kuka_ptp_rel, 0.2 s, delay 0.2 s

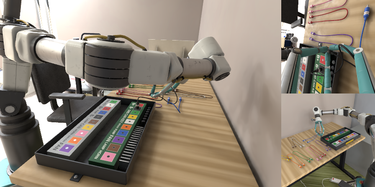R joints 99 64 -89 69 -48 98 -104, 570 -296 79, -27 66 -70, 24 -66 -71, 8, tips 0 -7 198, 10 4 199, -11 5 199. Torso joints 151. Base. Camera 186 -887 346, 44 82 -36, 89 -46 2

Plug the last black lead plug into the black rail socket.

PTP_REL {A1 -1.46, A2 -3.52, A3 -1.12, A4 -2.38, A5 1.58, A6 4.81, A7 -5.98}
GRIP(0.0)
